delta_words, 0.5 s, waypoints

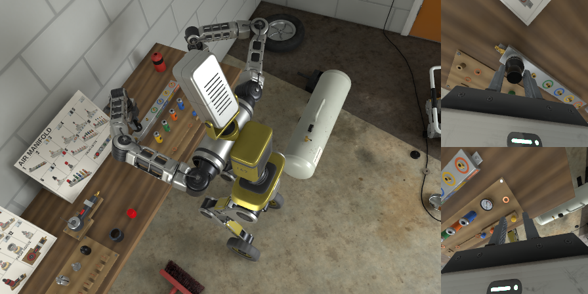R -248 1277 1184, 0 100 0, 73 0 68, 33. L -562 1331 927, 0 100 0, 8 0 100, 38. Base. Camera 2234, -10 86 50, 99 12 0

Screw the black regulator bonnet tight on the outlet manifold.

R right 0 tipaway 0 L up 1 ccw 42 close 38 B500500500
